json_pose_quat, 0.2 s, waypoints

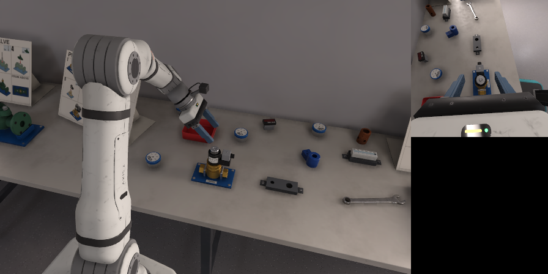R 566 -21 217, 11 -63 -77, -98 -18 1, 70. Base. Camera -113 -298 849, 68 30 -67, 41 -91 1
{"arm": {"position": [0.566, -0.021, 0.217], "rotation": [0.220, 0.722, -0.603, 0.258], "gripper": 0.070}, "base": [0.000, 0.000, 0.000]}

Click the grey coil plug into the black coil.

{"done": true}
